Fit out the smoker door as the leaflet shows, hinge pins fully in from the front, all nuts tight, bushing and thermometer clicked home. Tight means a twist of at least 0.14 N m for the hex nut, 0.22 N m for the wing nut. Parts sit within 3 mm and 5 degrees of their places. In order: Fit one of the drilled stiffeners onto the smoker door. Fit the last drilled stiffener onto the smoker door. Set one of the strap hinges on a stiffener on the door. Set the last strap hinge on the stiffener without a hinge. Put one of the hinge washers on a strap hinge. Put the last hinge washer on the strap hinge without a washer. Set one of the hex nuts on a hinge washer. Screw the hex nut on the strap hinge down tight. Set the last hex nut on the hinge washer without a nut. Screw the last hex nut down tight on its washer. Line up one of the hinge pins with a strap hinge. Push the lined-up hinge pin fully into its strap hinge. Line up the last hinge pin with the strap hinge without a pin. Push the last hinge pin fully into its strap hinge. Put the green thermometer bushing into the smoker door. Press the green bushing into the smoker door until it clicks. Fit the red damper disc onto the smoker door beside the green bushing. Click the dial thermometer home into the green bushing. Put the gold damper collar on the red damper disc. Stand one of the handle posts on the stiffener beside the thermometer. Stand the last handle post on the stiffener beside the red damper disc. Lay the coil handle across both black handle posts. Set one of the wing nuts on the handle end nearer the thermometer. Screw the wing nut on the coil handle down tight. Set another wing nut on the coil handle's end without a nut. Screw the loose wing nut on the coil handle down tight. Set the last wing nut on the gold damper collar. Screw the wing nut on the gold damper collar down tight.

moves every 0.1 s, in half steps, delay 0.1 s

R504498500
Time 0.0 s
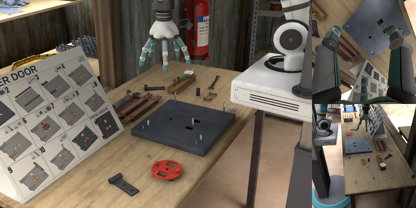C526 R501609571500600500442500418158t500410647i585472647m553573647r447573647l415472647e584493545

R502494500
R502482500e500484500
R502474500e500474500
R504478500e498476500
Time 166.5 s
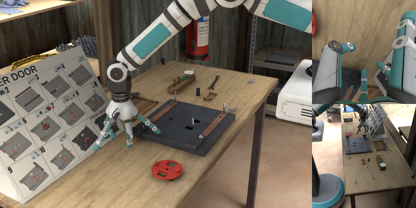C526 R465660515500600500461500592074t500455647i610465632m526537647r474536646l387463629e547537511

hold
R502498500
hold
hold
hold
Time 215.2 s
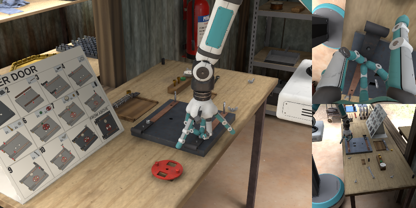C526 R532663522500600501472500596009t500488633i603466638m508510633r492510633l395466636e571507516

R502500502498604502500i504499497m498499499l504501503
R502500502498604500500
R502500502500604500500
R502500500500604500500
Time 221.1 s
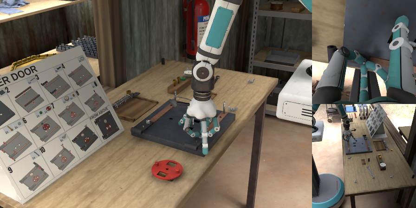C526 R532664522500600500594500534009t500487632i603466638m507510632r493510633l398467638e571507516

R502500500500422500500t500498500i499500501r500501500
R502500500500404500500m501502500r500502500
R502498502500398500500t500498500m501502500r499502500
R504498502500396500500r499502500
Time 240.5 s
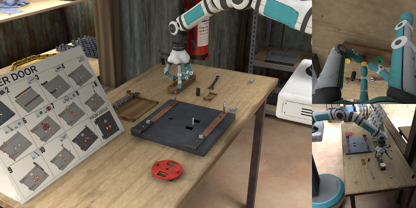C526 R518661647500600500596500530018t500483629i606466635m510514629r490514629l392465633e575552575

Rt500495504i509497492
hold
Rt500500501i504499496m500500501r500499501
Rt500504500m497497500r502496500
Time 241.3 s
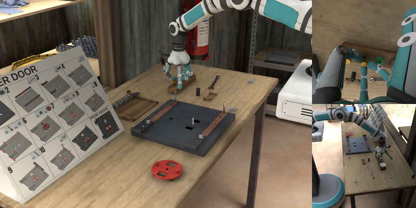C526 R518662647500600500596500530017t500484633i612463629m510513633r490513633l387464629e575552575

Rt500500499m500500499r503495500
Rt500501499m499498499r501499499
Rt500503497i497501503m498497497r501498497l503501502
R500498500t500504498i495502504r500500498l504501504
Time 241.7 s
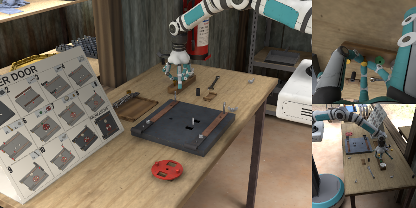C526 R518662647500600500596500530013t500485633i613463629m509512633r492510634l387464629e575552575

Ri495502505m499498498l506502505
Ri494502505m499498499r501499499l506502505
hold
R502496498i496501503l505501503
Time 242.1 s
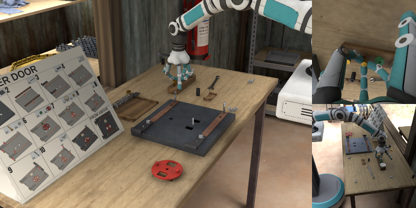C526 R518662647500600500596500530012t500486633i608465634m509512633r492511633l393465634e575553575

R502484498i496501503l504501503
R502468498
R502460498
R502458496
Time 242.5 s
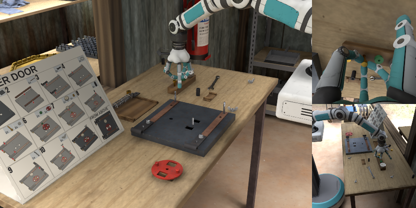C526 R518659647500600500596500530013t500486633i603466637m509512633r492511633l398467638e575551575

R502462480500498500500
R501466460500494500500
R503478424500488498500
R503490392500482498500
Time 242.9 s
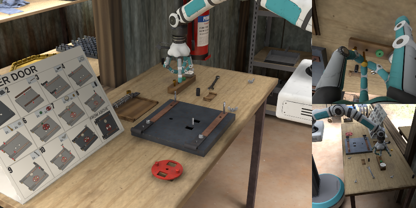C526 R518651643500600500595500531013t500486633i602467638m509512633r492511633l398467638e576542572

R503498372500478500500
R503502368500478500500
R503502368498478500500
R503502368498478500500
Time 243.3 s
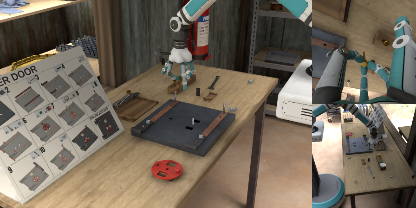C526 R519650617500600501589500545013t500486633i602467638m509512633r492511633l398467638e576525559

R505502370498478500500
R505502374500478500500
R503502392500482500500
R503502416498486500500
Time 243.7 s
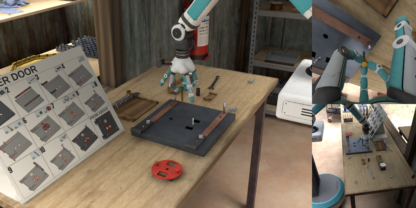C526 R519651589500600501580499560013t500486633i602467638m509512633r492511633l398467638e576514546

R503506444498490500500
R503510468
R503506484498498500500
hold
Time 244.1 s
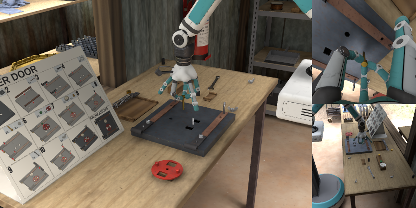C526 R519653575500600501576499566013t500486633i602467638m509512633r492511633l398467638e575512540

hold
hold
Rm499497498
hold
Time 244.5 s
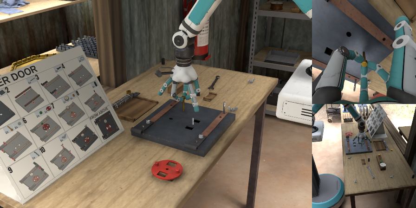C526 R520653575500600500575500566013t500486633i602467638m509512633r492511633l398467638e575512540

R502500502
hold
hold
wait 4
R508502499
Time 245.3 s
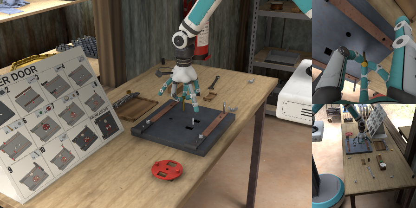C526 R519653575500600500575500566012t500486633i602467638m509512633r492511633l398467638e575512540

R514504495
R523506490
R527504484
R532504481
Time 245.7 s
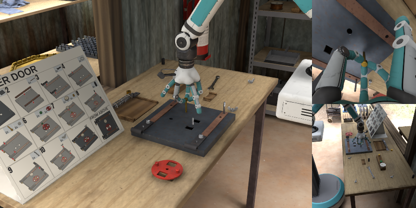C526 R523655573500600500575500566012t500486633i602467638m509512633r492511633l398467638e575511540

R536504479
R540504479
R542506478
R540510477
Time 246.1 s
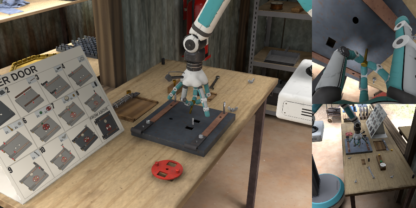C526 R530656569500600500575500566012t500486633i602467638m509512633r492511633l398467638e578508539

R538514479
R536520481
R532524483
R525526486
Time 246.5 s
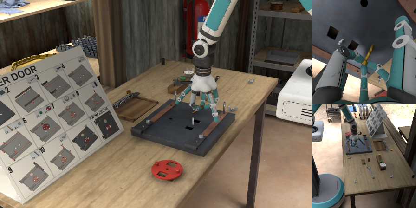C526 R538660564500600500575500566013t500486633i602467638m509512633r491512633l398467638e579507538

R521526488
R517522491
R512518495
R506512499
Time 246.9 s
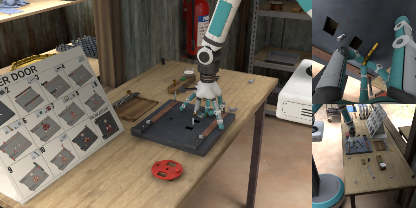C526 R542665562500600500575500566012t500486633i602467638m509512633r492511633l398467638e577509539

R504508500m497498499
hold
R502504498
hold
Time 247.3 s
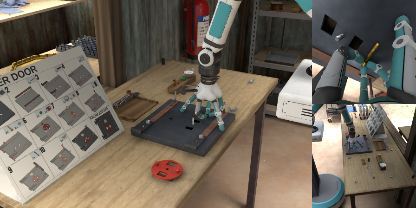C526 R542666562500600500575500566012t500486632i602467638m508512633r492511633l398467638e576510540

hold
R502498500
hold
hold
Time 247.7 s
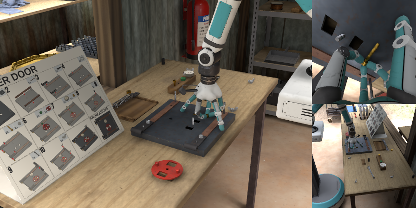C526 R542666562500600500575500566012t500486632i602467638m508512633r492511633l398467638e576510540

hold
R502498500
hold
hold
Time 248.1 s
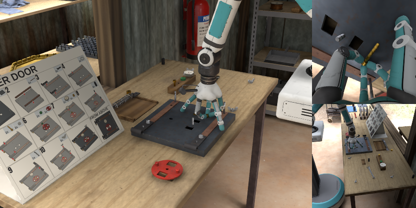C526 R542666562500600500575500566012t500486632i602467638m508512633r492511633l398467638e576510540

hold
Rt500501499m498498498
R504502500t500501500m499499499r501499499
R504504500500502502500t500499500m500500501r500501500
R504500500m500501500
R502494500500498500500t500499500m501501500r499501500
R500488502500488500500t500499500m501501500r499501500
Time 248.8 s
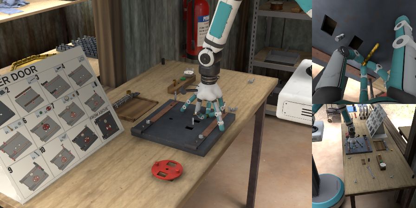C526 R542666562500600500576500565013t500485633i602466638m508512634r492511633l398467638e577510540

R497482506500480500500t500498500m501502500r498502500
R491484509500474500500t500495500i504499497m503504500r497505500l496499497
R483490511500470500500t500495500i507498495l493498495
R483496511500470500500i508498493l492497493
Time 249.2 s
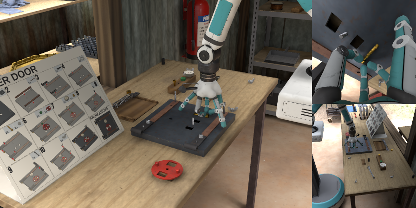C526 R541663563500600500566500575018t500483633i602466638m510514633r490513633l398467638e578509539

R485500511502474500500i507498494l493498494
R493502507500484500500m501500499
R500500502i503499497l497499498
hold
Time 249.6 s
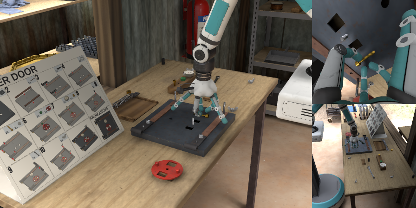C526 R537664565500600500551500586025t500480633i611464631m512517633r488517633l391465633e577510540

Rl496499496
Rl497499497
hold
Ri501500500
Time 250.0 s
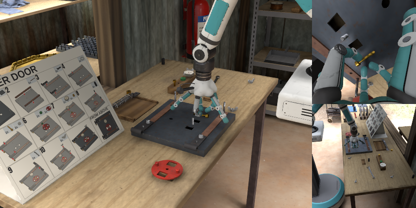C526 R537664565500600500551500586025t500480633i612464629m512516632r488517633l388464629e577510540

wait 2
R502508500500498502500
R502516500500496502500t500502499i498500501m499499499r501498499l501500501
R502518500500496500500t500501500i499500500m499499500r501499500l500499500
R502512500t500501499r501499499l501500500
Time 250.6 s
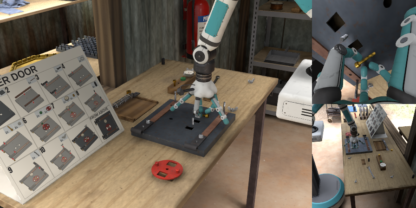C526 R537666565500600500550500587024t500480632i613464629m512516632r488517633l387463629e576511541

R502506500t500504498i498501502m498497499r502497498l503501503
Rt500499500i501500499m500500501r499500500l499500500
Rt500502499i500500501m499498499r501498499l500501501
Rt500499502i502499499m500500501r500500502l499500499
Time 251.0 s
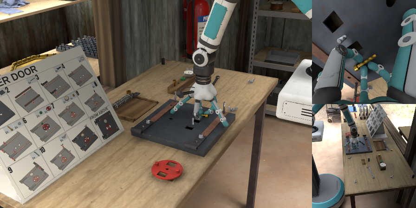C526 R537667565500600500549500587019t500483631i611464630m511514632r490514631l388463630e574513541

Rt500501500i500500501m499499499r501499500
Rt500501501i500500499m499498501r501499501
Rt500504500i500500499m497497500r503496500
Rt500504501i501500499m497497501
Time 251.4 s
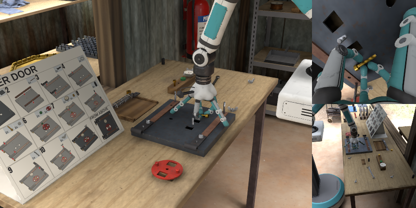C526 R537667565500600500549500587019t500482632i612464630m510514632r490514632l388464630e574513541

Rt500504500m497496500r503496500
Rt500505500m497496500r503496500
Rt500505500m497496500r503496500
Rt500501500m497496500r502498500
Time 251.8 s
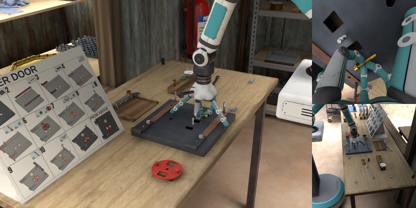C526 R537667565500600500549500587009t500487632i613463629m507510633r493510633l387464629e574512541

R502502500t500501498m499498498r502498498
Rt500505496i496501504m497496496r503496496l504501503
Rt500508493i494502505m496495494r505494494l506502505
Rt500508494i494502505l506502505
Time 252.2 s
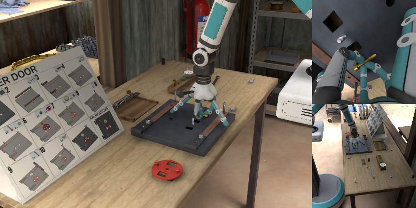C526 R537667565500600500549500587006t500488633i612464630m507508633r493508633l388464630e574513541

Rt500508494i494502505m495495495l506502505
Ri494502505l506502505
Rt500507495l506502505
Ri494502505l506502505
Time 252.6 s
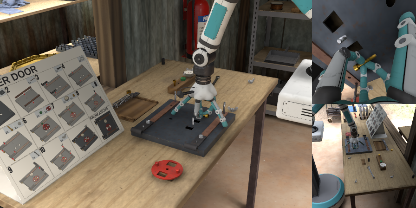C526 R537667565500600500549500587005t500489632i607465634m507508632r493508632l392465634e574513541

R504500500
R504498500502500500500
R504490500i493502505l506502505
R502480500
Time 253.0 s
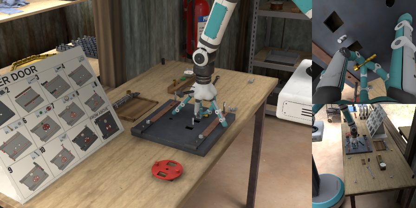C526 R537667565499600500549500587005t500489632i605466636m507508632r493508632l394466635e575512541

R502464500500502500500l506502504
R496450496500504500500i497501502l503501502
R470454473502508502500
R438464449502514502500i497501502m494496496l503501502
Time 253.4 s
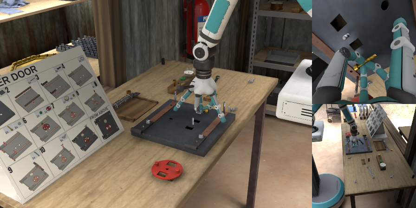C526 R537660564500600500551500586005t500489632i599468640m507508632r493508632l401468640e579508538

R418480431502516502500
R408494426502516502500
R408500424502516502500
R408498424502516502500
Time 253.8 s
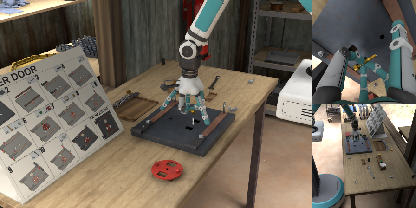C526 R520656551498600502560499580005t500490632i597469642m506508633r493508633l403469642e574508529

R410498424502516504500
R410498426502516504500
R412502428502514504500
R419508435500514504500
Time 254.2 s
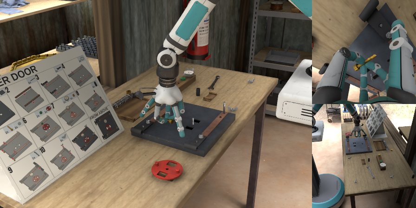C526 R500656534497600505569498572005t500490632i597469642m506508633r493508633l404469642e565514520

R448524455500512504500
R476540480500508502500
R494540496500504502500r506494494
R502530500
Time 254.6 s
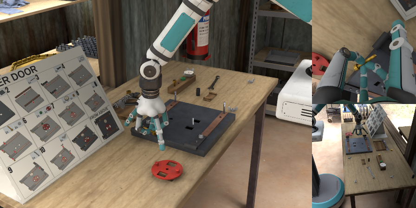C526 R487661524497600506575499566005t500490632i597469642m506508633r493508633l404469642e557522514

R504514500
R504504500
hold
hold
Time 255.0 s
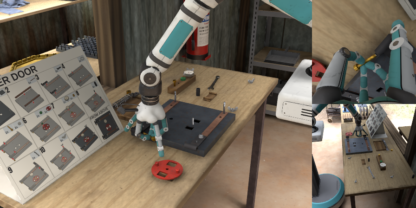C526 R487666524496600506575499566005t500490632i597469642m506508633r493509633l404469642e555525514

hold
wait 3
R496494502502514502500m493497495
R490492501502526504500
R490494501500524502500
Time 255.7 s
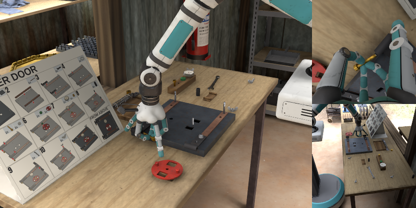C526 R487666524496600506578500562005t500490632i597469642m506508633r493509633l404469642e555525514

R496498502500516500500
R498498502500508500500
R498498502
R498496500
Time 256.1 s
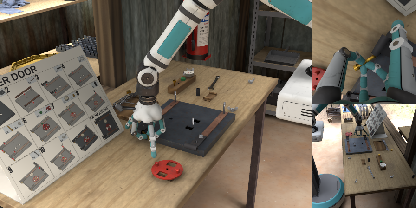C526 R485665524496600507586500552005t500490632i597469642m506508633r493509633l404469642e554526514

hold
R498496498
R500498500500494500500m496493494r506493493
R504498502500482500500
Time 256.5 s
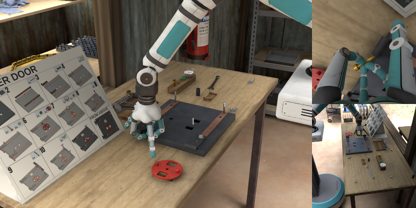C526 R484665524496600507586500552005t500490631i597469642m505509632r493509633l404469642e554526514

R508498505500470500500
R507498507500464500500
R507498509500462500500
R507496513500462500500
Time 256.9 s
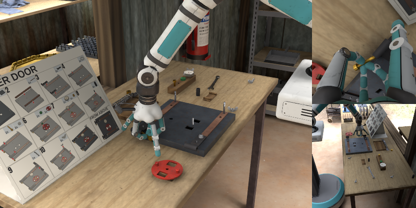C526 R484665525495600506574500567004t500490631i597469642m505509632r493508632l404469642e554525515

R507496513500464502500
R505498510500474502500
R503498508500484500500
R501498506500492500500
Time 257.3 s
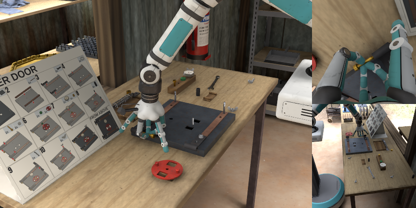C526 R485665527493600504555500584004t500490631i597469642m505508632r493508632l404469642e555524516

hold
hold
hold
R500496502
